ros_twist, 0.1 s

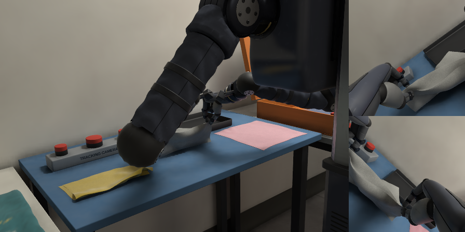R 447 -1 90, 35 0 -94, 92 18 35, 0, tips 14 38 123, 17 52 124, 7 45 63, -10 42 56, -22 41 51. L 447 191 90, 35 -1 -94, -94 -6 -35, 0, tips 17 -38 124, 18 -54 125, 7 -45 63, -10 -43 56, -22 -42 51. Base. Camera -507 734 441, 82 -51 -26, -54 -84 -6

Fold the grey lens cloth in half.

right_twist: {linear: {x: -0.102, y: 0.005, z: -0.062}, angular: {x: 0.00, y: 0.08, z: 0.00}}
right_gripper: {position: 0.000}
right_thumb: {thumb_x: 0.000, thumb_y: 0.000, thumb_z: 0.000}
right_index: {index_x: 0.000, index_y: 0.000, index_z: 0.000}
right_middle: {middle_x: 0.000, middle_y: 0.000, middle_z: 0.000}
right_ring: {ring_x: 0.000, ring_y: 0.000, ring_z: 0.000}
right_little: {little_x: 0.000, little_y: 0.000, little_z: 0.000}
left_twist: {linear: {x: -0.098, y: 0.001, z: -0.069}, angular: {x: -0.01, y: 0.08, z: 0.00}}
left_gripper: {position: 0.000}
left_thumb: {thumb_x: 0.000, thumb_y: 0.000, thumb_z: 0.000}
left_index: {index_x: 0.000, index_y: 0.000, index_z: 0.000}
left_middle: {middle_x: 0.000, middle_y: 0.000, middle_z: 0.000}
left_ring: {ring_x: 0.000, ring_y: 0.000, ring_z: 0.000}
left_little: {little_x: 0.000, little_y: 0.000, little_z: 0.000}
cmd_vel: {linear: {x: 0.000, y: 0.000}, angular: {z: 0.00}}
